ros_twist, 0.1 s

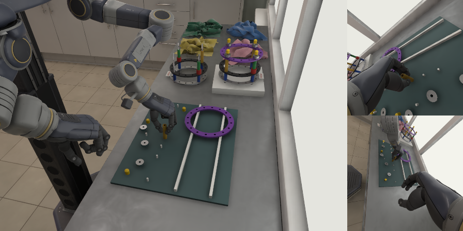R 368 -375 217, 0 0 -100, 57 82 0, 33, tips 14 23 125, 24 71 125, 6 71 126, -10 40 66, -21 39 59. L 452 -76 49, 0 0 -100, -99 -17 0, 4, tips 15 -36 124, 24 -56 125, 6 -55 126, -10 -40 63, -21 -39 57. Base. Camera 675 -721 641, -22 76 -62, 97 24 -4

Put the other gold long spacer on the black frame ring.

right_twist: {linear: {x: 0.000, y: 0.000, z: 0.000}, angular: {x: 0.00, y: 0.00, z: 0.00}}
right_gripper: {position: 0.032}
right_thumb: {thumb_x: 0.000, thumb_y: 0.000, thumb_z: 0.000}
right_index: {index_x: 0.000, index_y: 0.000, index_z: 0.000}
right_middle: {middle_x: 0.000, middle_y: 0.000, middle_z: 0.000}
right_ring: {ring_x: 0.000, ring_y: 0.000, ring_z: 0.000}
right_little: {little_x: 0.000, little_y: 0.000, little_z: 0.000}
left_twist: {linear: {x: -0.003, y: 0.011, z: 0.130}, angular: {x: 0.00, y: 0.00, z: 0.00}}
left_gripper: {position: 0.000}
left_thumb: {thumb_x: 0.000, thumb_y: 0.000, thumb_z: 0.000}
left_index: {index_x: 0.000, index_y: 0.000, index_z: 0.000}
left_middle: {middle_x: 0.001, middle_y: 0.013, middle_z: -0.001}
left_ring: {ring_x: 0.000, ring_y: 0.000, ring_z: 0.000}
left_little: {little_x: 0.008, little_y: -0.011, little_z: -0.016}
cmd_vel: {linear: {x: 0.000, y: 0.000}, angular: {z: 0.00}}
